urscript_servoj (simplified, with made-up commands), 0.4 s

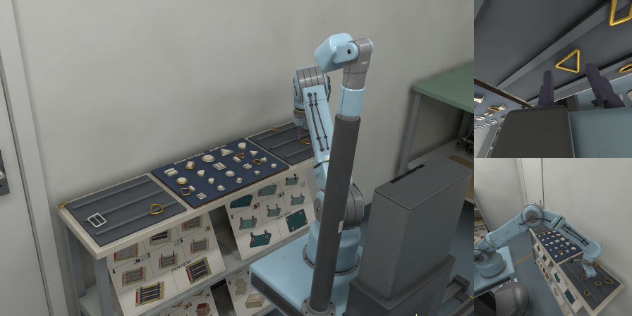R joints 27 51 -17 74 -2 68 -41, 561 -373 879, 0 1 -100, -42 -91 -1, 46. Torso joints 478. Base. Camera -662 1002 1847, 65 -56 -51, -64 -77 3
servoj([0.4788, 0.8932, -0.3037, 1.2907, -0.0364, 1.1789, -0.7165])
rq_move(93)
set_torso([0.478])
set_base([0.000, 0.000, 0.0000])

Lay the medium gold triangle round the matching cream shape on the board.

servoj([0.4618, 0.9152, -0.3270, 1.3062, 0.0036, 1.1360, -0.7184])
